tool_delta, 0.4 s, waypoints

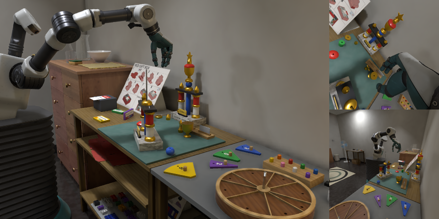R -19 148 1298, 2 98 -21, 66 14 74, 35, tips 15 22 124, 23 71 125, 6 71 125, -10 40 66, -22 39 60. Base. Camera 1210, 0 27 96, 100 0 0

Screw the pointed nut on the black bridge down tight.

R505496495499499500501t500500500i500500500m500500500r500500499l500500500 B500501500
